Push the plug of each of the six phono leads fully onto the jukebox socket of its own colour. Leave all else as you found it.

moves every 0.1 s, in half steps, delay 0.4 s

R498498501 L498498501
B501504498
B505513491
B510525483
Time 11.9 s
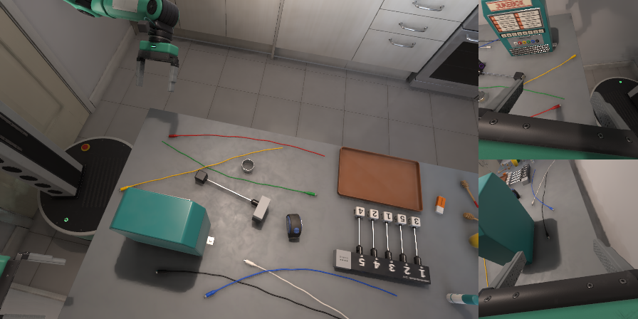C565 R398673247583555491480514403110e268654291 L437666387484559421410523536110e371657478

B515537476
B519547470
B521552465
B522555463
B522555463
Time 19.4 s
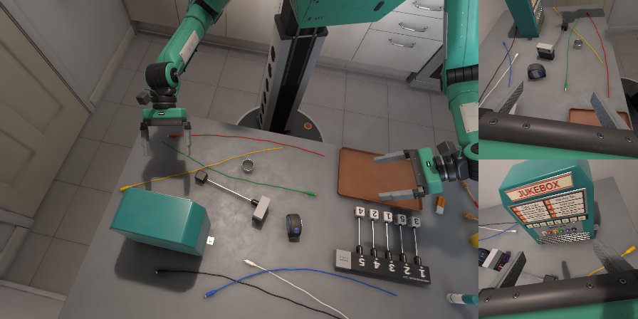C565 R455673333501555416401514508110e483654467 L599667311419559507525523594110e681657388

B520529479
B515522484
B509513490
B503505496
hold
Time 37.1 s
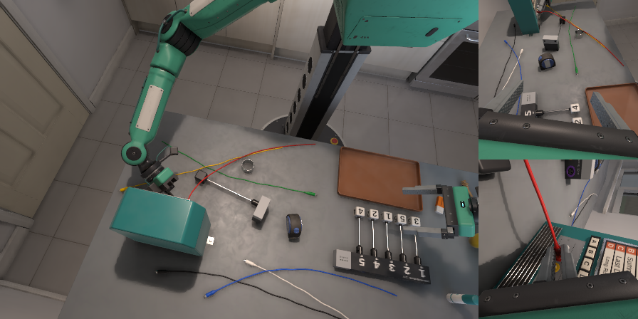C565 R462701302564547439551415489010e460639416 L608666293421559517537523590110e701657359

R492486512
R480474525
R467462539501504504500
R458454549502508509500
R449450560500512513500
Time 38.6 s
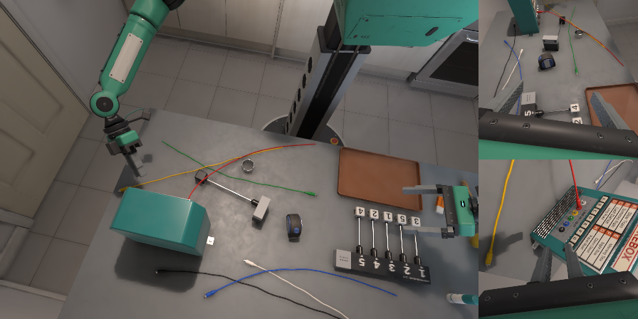C565 R425686320530566431568435467022e450615435 L608666293421559517537523590110e700657359

R435524479518524521500
R442528484518524521500
R454532495518524521500e483464431
R485520510516520518500e486456449
R518510524515516514500e488448471
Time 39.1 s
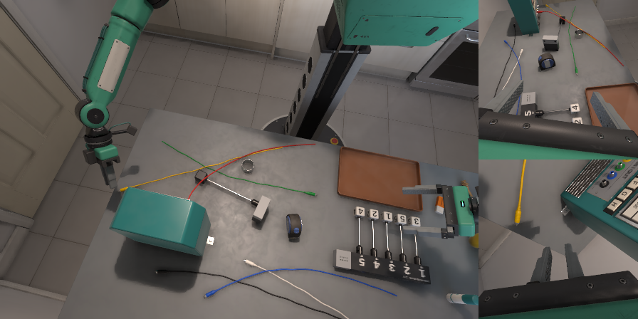C565 R404692314499578437570455444022e442604420 L608666293421559517537523590110e701657359

R532506531513516510500e494464490
R539506533515518511500e498490504
R548506535517520514500e502508514
R551506535517522514500
R547506533516520513500
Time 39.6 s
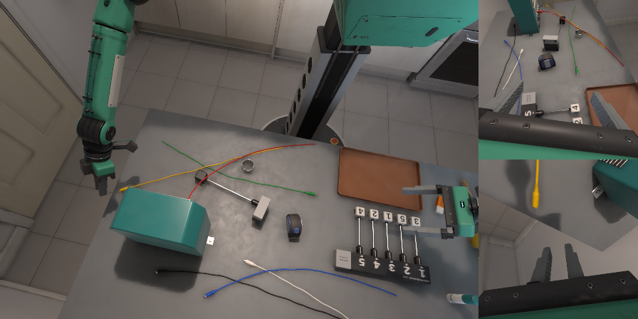C565 R399698315476584452563476426022e438591408 L608666293421559517537523590110e701657359

R539514527515516511500
R526524518511512507500
R512530508507508502500
R498530501
R496520498
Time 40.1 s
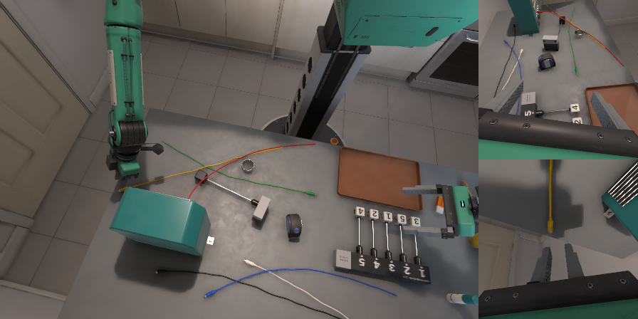C565 R411701324459586471550495414022e440597413 L608666293421559517537523590110e701657359

hold
R501498502
hold
hold
hold
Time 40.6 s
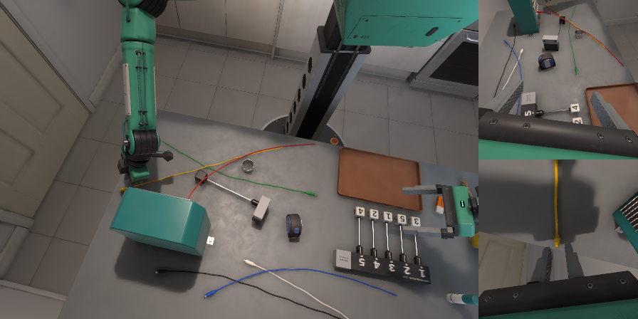C565 R412709324456587477546500411022e442607414 L608666293421559517537523590110e700657359

hold
R501496504
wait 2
R500500500501500502503
R490514495
R481530493
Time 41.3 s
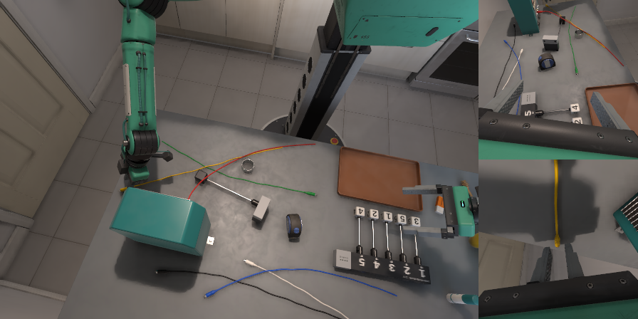C565 R412709325456587477546499411022e442607414 L608666293421559517537523590110e701657359

R478536490
R482532492
R489522493498498501500
R495516497
R497506500
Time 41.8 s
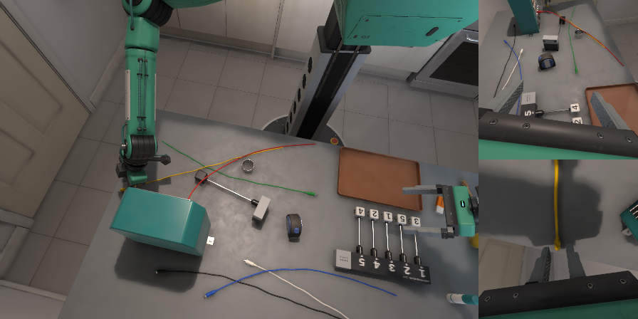C565 R408715323456587478546500411025e445615412 L608666293421559517537523590110e701657359

hold
hold
R498504501
hold
R500500500
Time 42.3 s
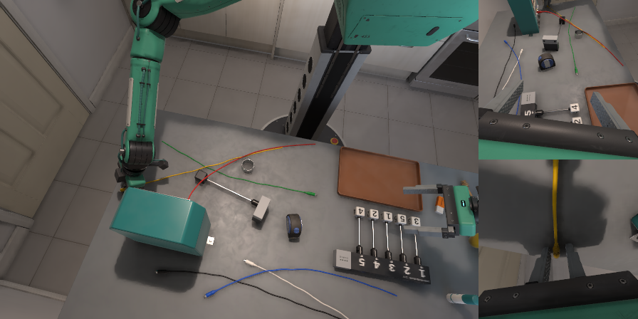C565 R406718322455586477547500412025e447620411 L608666294421559517537523590110e700657359

R501496502
hold
hold
hold
R501496502500500500475
hold
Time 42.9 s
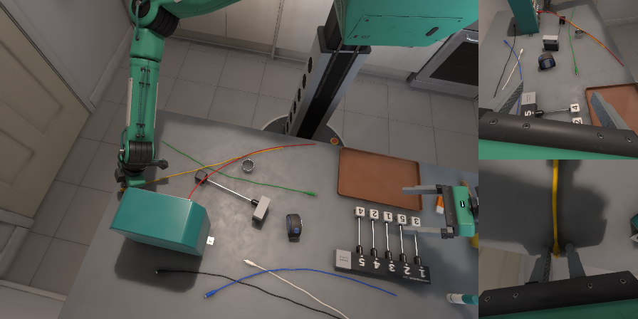C565 R406718322456587477547500412025e447619411 L608666293421559517537523590110e700657359

hold
hold
R503484503
R504464505
R493446514498498501500
R475436526497496500500
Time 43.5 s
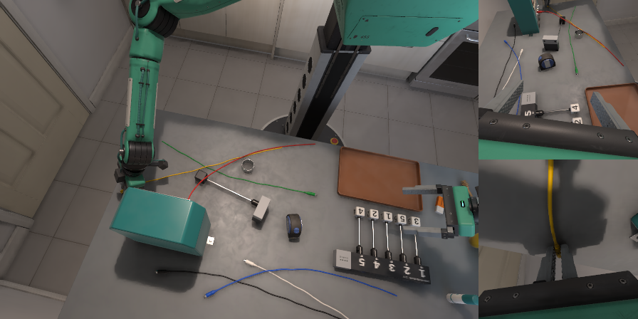C565 R406718322456587477547500412010e447619411 L608666293421559517537523590110e701657359

R450440537495492497500e466390497
R428456545493490495500e472386482
R420472545493490495500e481408469
R427482538495490497500
R434484533495490497500
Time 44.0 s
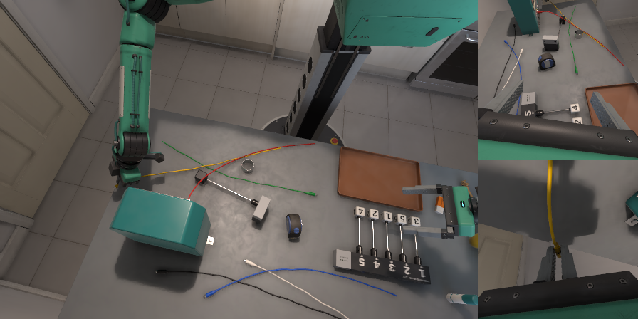C565 R403706325456586474549498413010e440600413 L608666293421559517537523590110e700657359

R443484520495490497500
R453484503495492497500
R459488495495492497500
R471488491493490495500e511570543
R519488470489486493500
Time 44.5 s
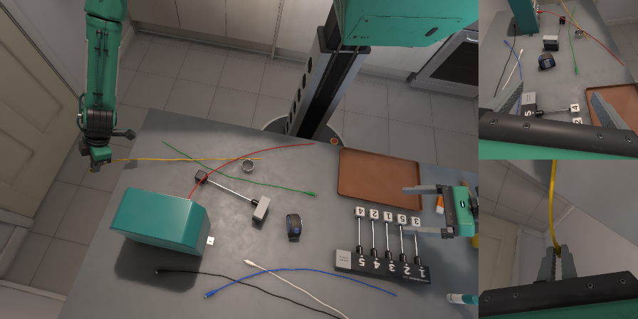C565 R382701335463586465558491419010e437583405 L608666293421559517537523590110e701657359

R569488452488482492500
R597488454489478491500
R608492466488476489500
R612496480487476485500
R614496489486476483500
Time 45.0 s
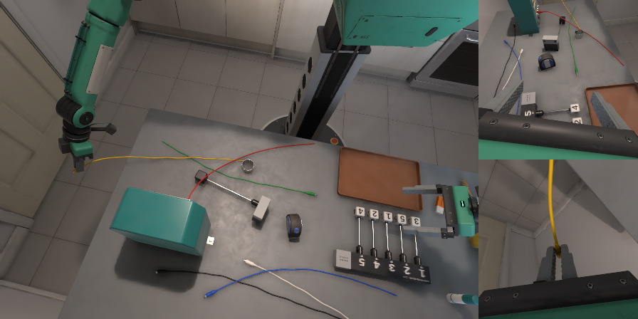C565 R379698329472585455565483426010e439593413 L608666294421559517537523590110e701657359

R616496491487474485500e520550554
R617498492489472483500e523554549
R620500492489470481500e528560545
R618500494490470479500e529562533
R617502495490472479500e527556522
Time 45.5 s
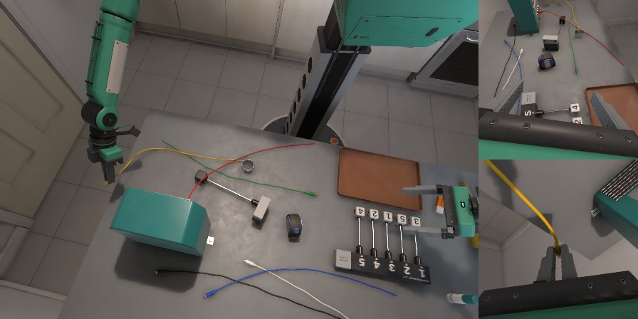C565 R409698322493581442576467445010e442599425 L608666293421559517537523590110e701657359

R611502495492472481500e522550510
R600502491494476481500e517544499
R585504485497480484500e512536487
R564506477498484488500e508530475
R545506469499490493500e504526468
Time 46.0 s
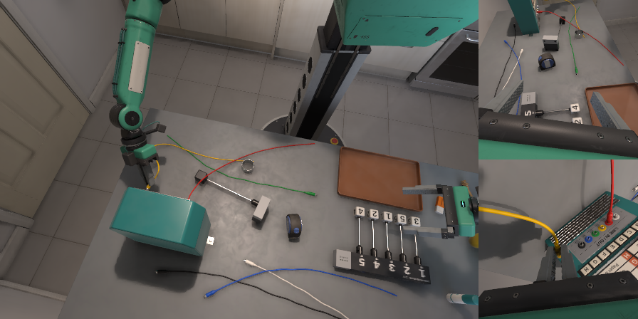C565 R440699319524574437580449470010e448613433 L608666293421559517537523590110e700657359

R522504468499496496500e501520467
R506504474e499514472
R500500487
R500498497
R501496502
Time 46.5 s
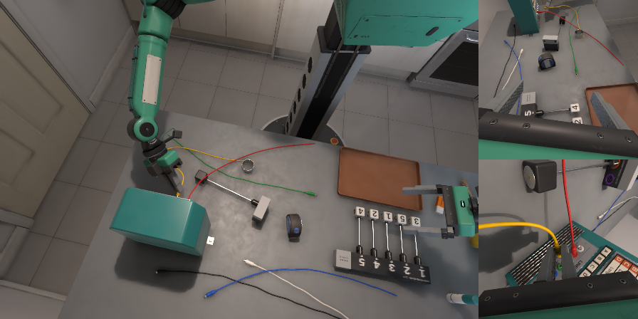C565 R458701313541569440578439483010e450621427 L608666293421559517537523590110e700657359

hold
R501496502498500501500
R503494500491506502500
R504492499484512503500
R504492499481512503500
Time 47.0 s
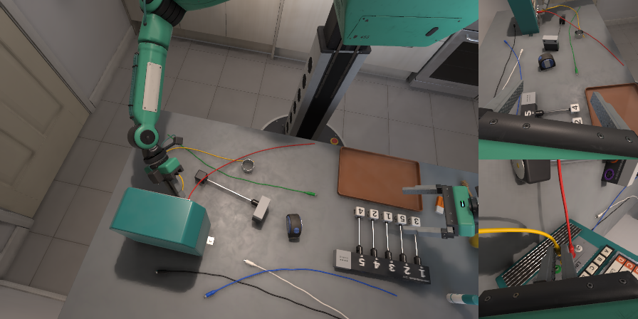C565 R458702310541569440578439483010e450622425 L608666293421559517537523590110e701657359

R503492500484510503500
R501496502491506502500
R501498502
hold
hold
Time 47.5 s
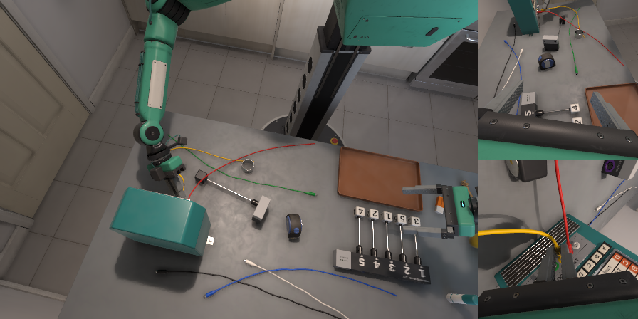C565 R458700309535562430577439484010e455627432 L608666293421559517537523590110e701657359

R502496499500502500500
R502496496498504501500
R502498493
R502498493
R499498490
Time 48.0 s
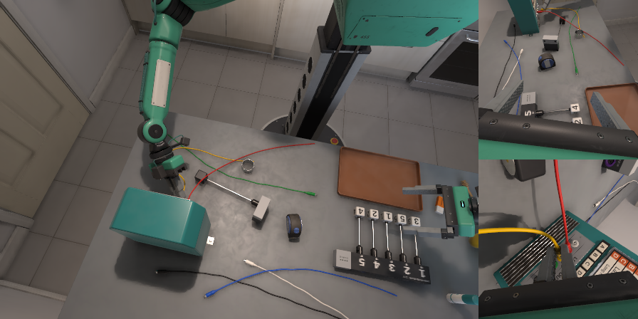C565 R458700309533561428578439484010e455627432 L608666293421559517537523590110e700657359

R498498488
hold
R502496499
hold
hold
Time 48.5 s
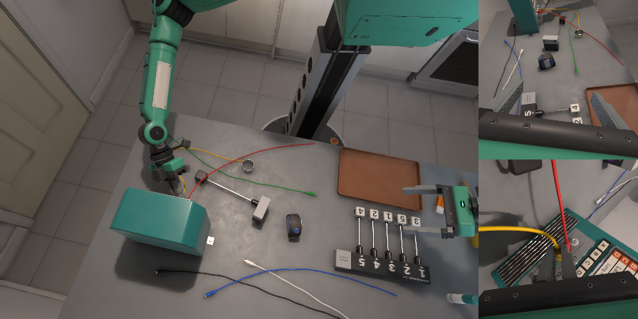C565 R458700306532561427578439483010e455628430 L608666293421559517537523590110e700657359

R500496494497500487500
R499496490492502472500
R499498490491502468500
R501496492491500468500
R501496492491502468500
R502496490491502468500e523534475
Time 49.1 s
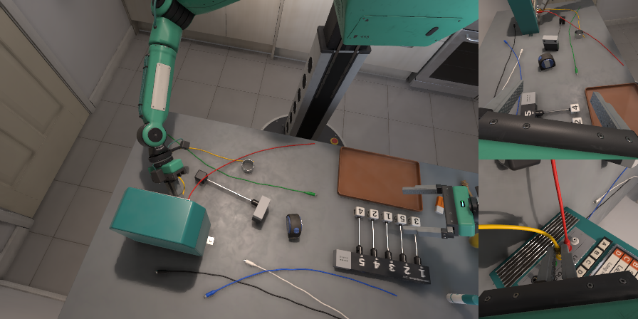C565 R458700306536558427573434484010e459633429 L608666293421559517537523590110e700657359

R501496489491502468500
R501496489494502474500
R501496489499502498500
R500496487504502523500
R500496487507502536500
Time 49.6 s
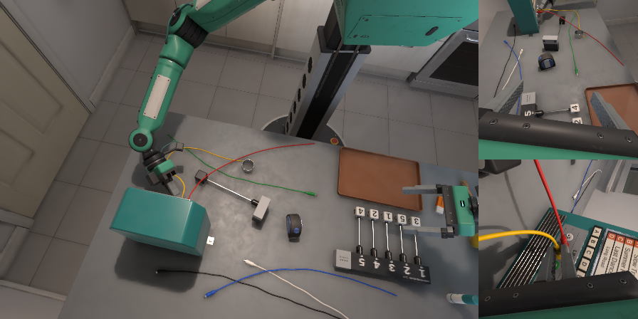C565 R457700305552538423549413490010e466644424 L608666294421559517537523590110e700657359

R501496489506502537500
R499496490506502537500
R499496490505500533500e466456500
R499496490500500506500
R501496489492502478500
